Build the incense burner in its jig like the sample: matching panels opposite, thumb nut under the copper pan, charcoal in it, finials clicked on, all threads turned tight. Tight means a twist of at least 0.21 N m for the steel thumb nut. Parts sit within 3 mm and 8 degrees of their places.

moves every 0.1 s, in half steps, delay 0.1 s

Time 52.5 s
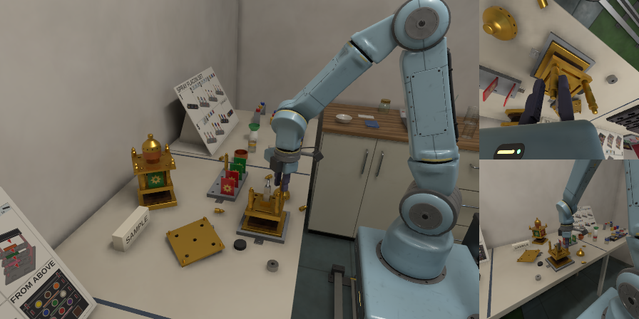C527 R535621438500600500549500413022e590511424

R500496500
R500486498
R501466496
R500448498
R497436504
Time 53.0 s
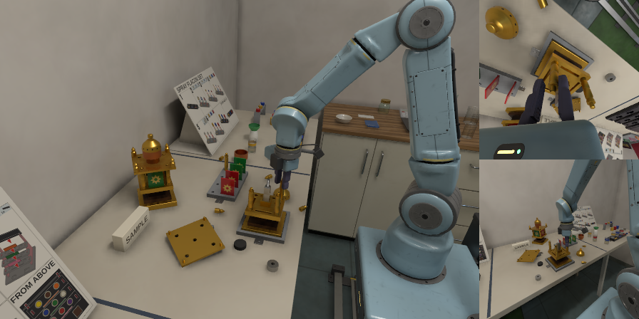C527 R535617438500600500549500413022e592510422

R492436513
R479458534
R464482556
R452508576
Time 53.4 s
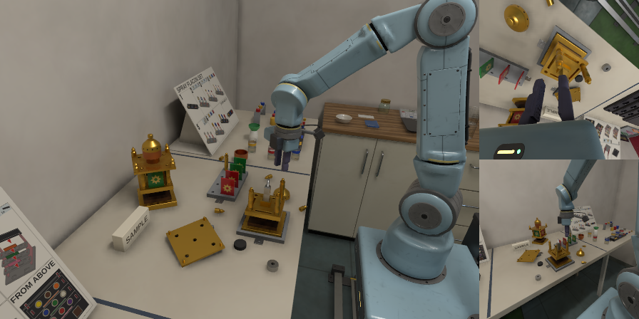C527 R533605441500600500549500413022e597509419

R446522588
R443530593
R443530593
R444528591
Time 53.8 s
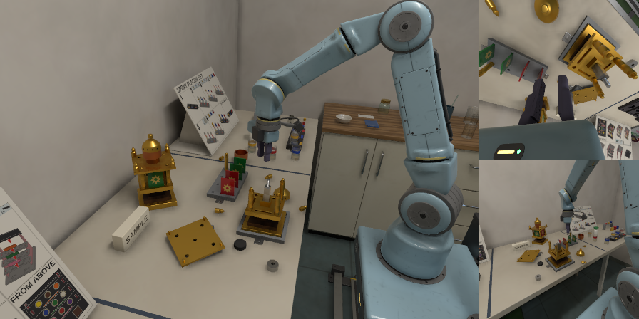C527 R521608459500600500549500413022e585514432

R444528591
R443530593
R444530591
R443528593
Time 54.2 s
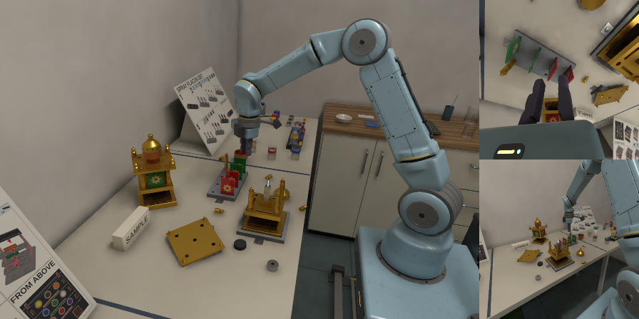C527 R509614479500600500549499413022e573525446

R444528587
R452528574
R464526558
R479520536
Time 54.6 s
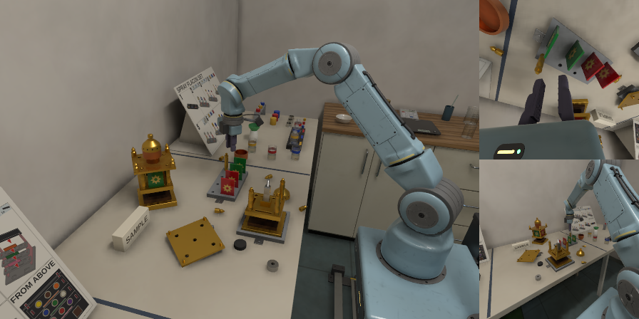C527 R497620498501600500549500413022e562540458

R490514515
R496506503
hold
hold
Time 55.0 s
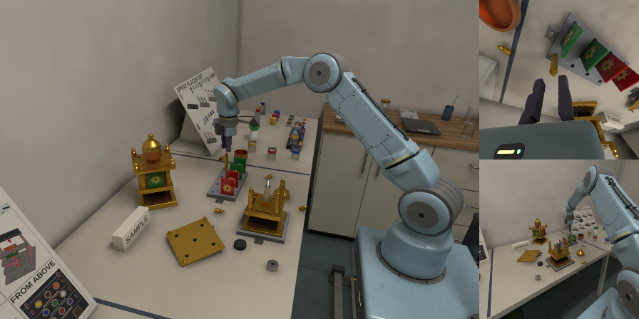C527 R494623503500600500549500413022e559545462

hold
R500510498
R500520500
R500536500
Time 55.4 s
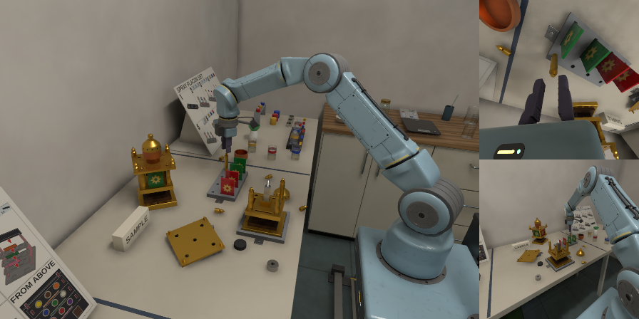C527 R494625503500600500549500413022e559545462

R500544500500500500497
R500542502
R500530502500498500496
R500516502
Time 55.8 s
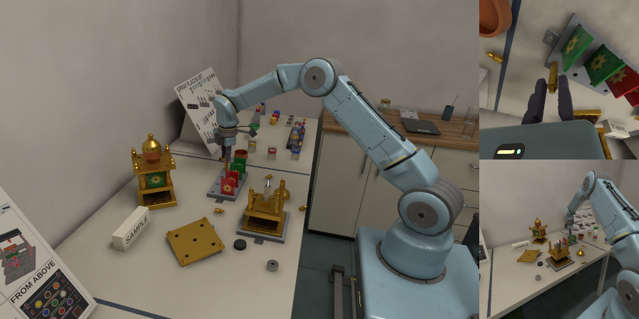C527 R494633503500600500550500413018e557548463

R497506504
hold
hold
R500500500502500500482
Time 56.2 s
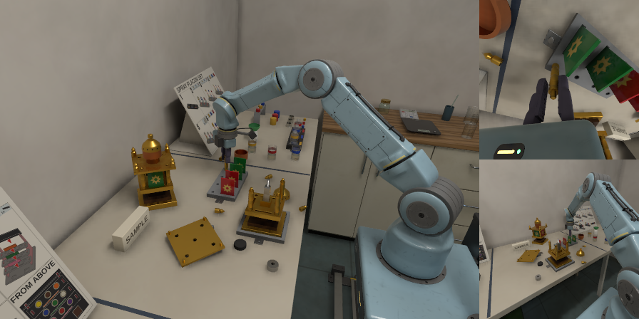C527 R494635503500600500550500413018e556549464

hold
hold
hold
hold
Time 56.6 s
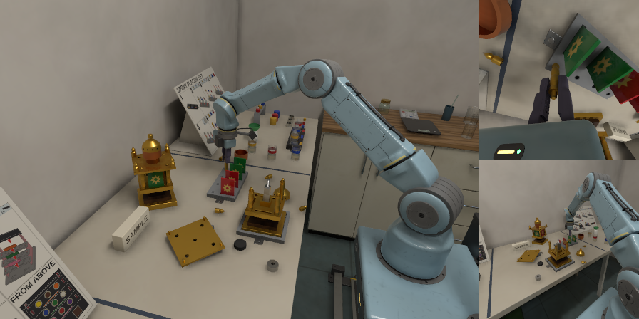C527 R494635503500600501550501413012e556549464

hold
R500494500
R500488500
R500472498
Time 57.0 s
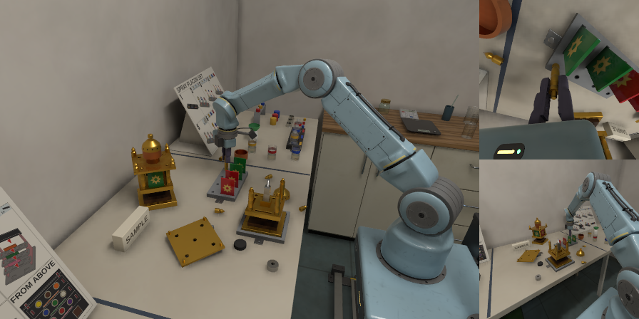C527 R494634503500600501550501413012e557549464

R503458494
R506438485
R510428471
R519428450
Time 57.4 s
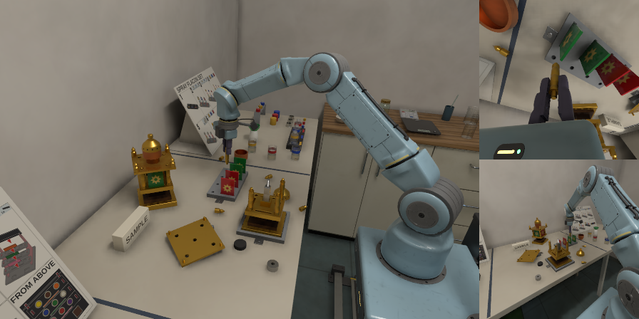C527 R495623501500600501550501413012e559545461

R525438433
R531460419
R536480408e542446453
R539492400e541450451
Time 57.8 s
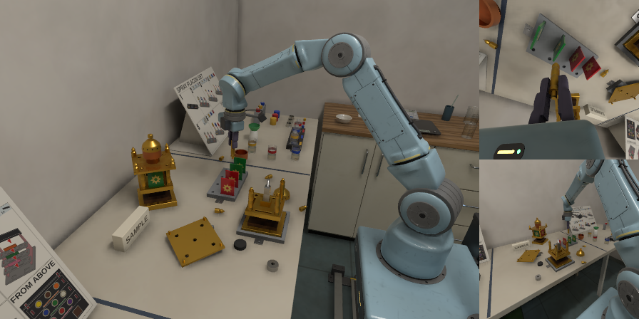C527 R501612486500600501550501413012e566532451

R540496398500502500500
R538502398
R540506398
R539508402
